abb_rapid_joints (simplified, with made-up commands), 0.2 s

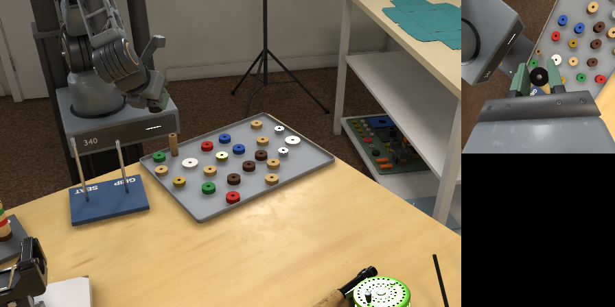R joints -4 12 120 29 80 33, 346 107 199, -47 45 -76, 68 73 1, 31. Torso joints 412. Base. Camera 1396 -92 729, -79 28 -55, 36 93 -4
MoveAbsJ [-3.5,11.6,119.6,28.7,80.5,33.2], v10, fine, tool0;
g_MoveTo 31.4;
Set_torso [412.4];
Set_base [0.0,0.0,0.0];

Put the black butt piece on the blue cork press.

MoveAbsJ [3.2,12.1,114.5,24.5,87.0,30.6], v300, fine, tool0;
g_MoveTo 25.8;
